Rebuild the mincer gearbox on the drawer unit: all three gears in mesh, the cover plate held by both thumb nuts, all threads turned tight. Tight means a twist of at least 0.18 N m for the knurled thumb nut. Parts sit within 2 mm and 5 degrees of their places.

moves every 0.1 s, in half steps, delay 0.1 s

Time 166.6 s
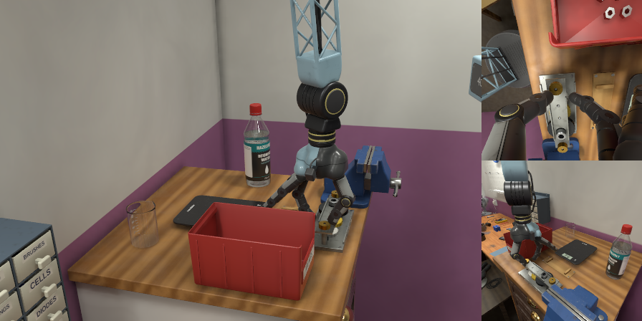C521 R543638521501600500410500543029t500472676i530625657m500524678r470624657e541454511

R464502473
R466504479t500504499
R493504477500494503500t500507499
R527502477500486503500t500508499
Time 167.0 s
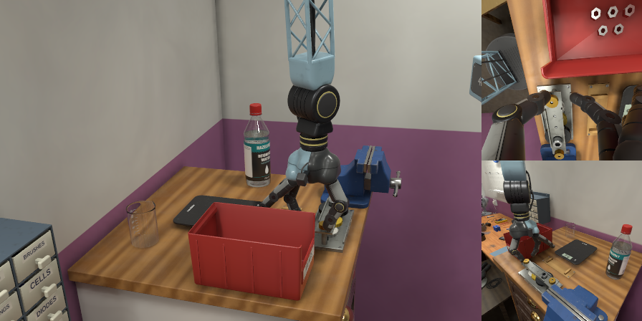C521 R537638516500600500410500543034t500468676i530625657m500525678r470624657e541454509

R538500489500482500500e482506439
R528498508500482500500t500501500e490504469
R515500521500482500500t500499500e496504495
R509502523500482500500t500498500
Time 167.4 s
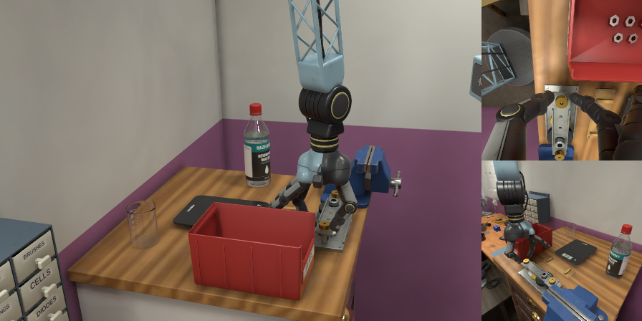C521 R543638515500600500405500531028t500474676i530625657m500525678r470624657e538455499

R504502515500482500500
R502500509500482500500
hold
hold
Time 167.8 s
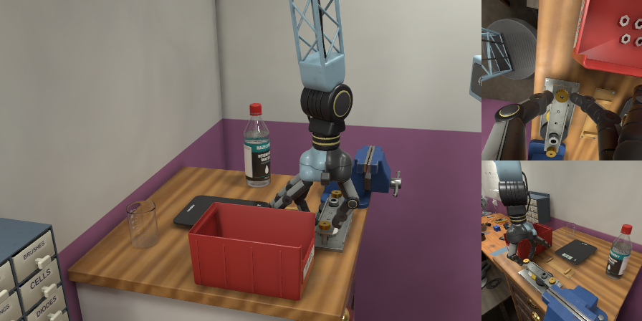C521 R544638518500600499402500519029t500472676i530625657m500525678r470624657e538455500

hold
Rt500502500m500499500
Rt500505500m500496500
R501500502
Rt500505500m500496500
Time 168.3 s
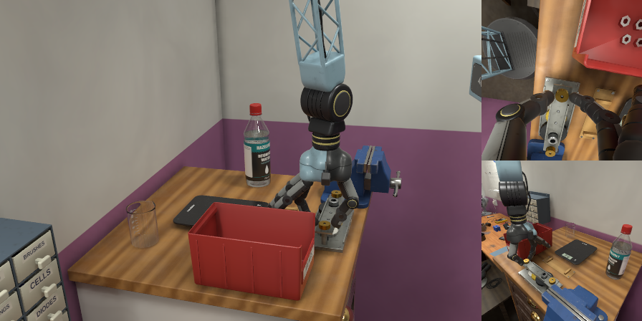C521 R544638518500600499402500519025t500475676i530625657m500523678r470624657e537455500

Rt500505500m500496500
Rt500505500m500501500
Rt500504499i500499501m500494498
Rt500512495i500495505m500479492r500495505
Rt500521490i500493506m500466484r500493506
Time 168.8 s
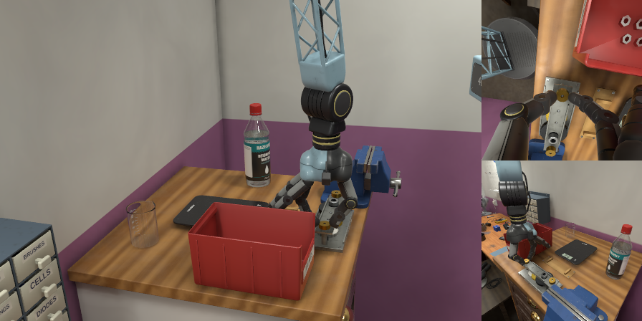C521 R544638518500600499402500519019t500479676i530625657m500522678r470624657e537455500

Rt500523488i500493506m500463481r500493506
R502502499500502500500t500520491i500492506m500470486r500492506
R504506499502514499500t500511495i500492506m500477489r500492506
R504506499502528499500t500512495i500492506m500476488r500492506
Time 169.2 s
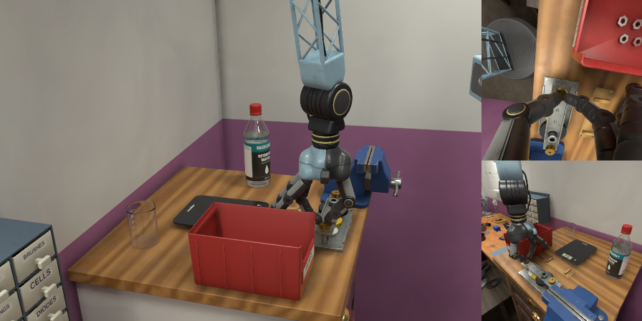C521 R544637518499600500402499520003t500488672i530615665m500514675r470615665e538455500

R504506499499536498500t500513495i500492505m500475488r500492505
R504506499499538498500t500514494m500474487r500494504
R504506499500538500500i500496502m500472486r500496503
R504506499500540500500t500515493i500494503m500471485r500495503
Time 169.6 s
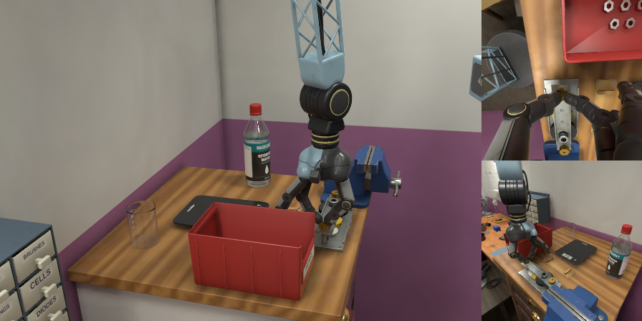C521 R544637518500600500410500544003t500488673i530606671m500514675r470607671e539454504

R504508499500540500500t500515492i500493503m500470484r500498501
R504508499499538498500i500493503r500501499
R504508499499538498500i500494503r500499500
R503508497500540500500
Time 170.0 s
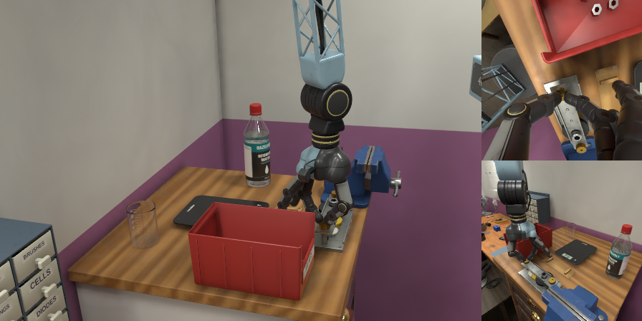C521 R544637518500600500425500566003t500488673i530598674m500514675r470605672e540453507

R503508497500540500500t500516492i500497502r500496502
R503508497499540498500r500495502
R503508497499540498500
R504508499500538500500r500496502
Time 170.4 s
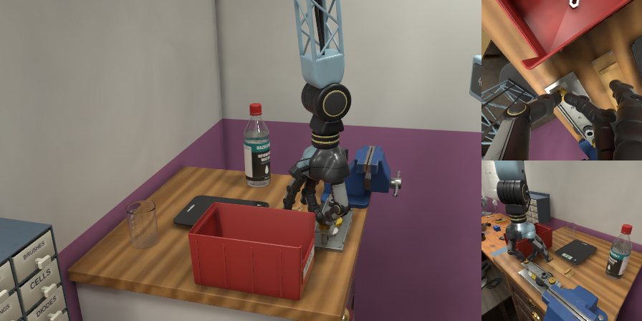C521 R544637518500600500445500583003t500488673i530595676m500514675r470599674e541453510

R503508497500526500500r500496502
R503508497
hold
hold
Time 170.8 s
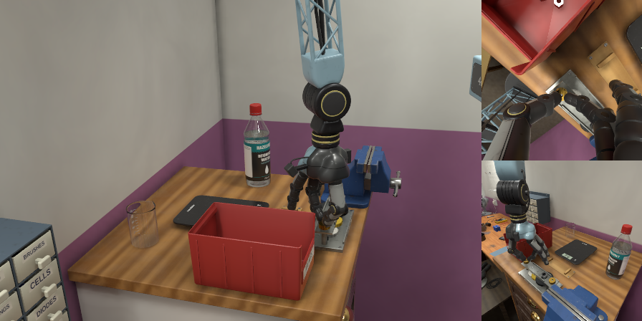C521 R544637518500600500456500590003t500488673i530595676m500514676r470595676e542453511

Rt500512494i500502499m500474487r500503498
Rt500498499i500514492m500491495r500514492
Rt500481503i500522487m500513502r500524485
Rt500477504i500518489m500521503r500521487
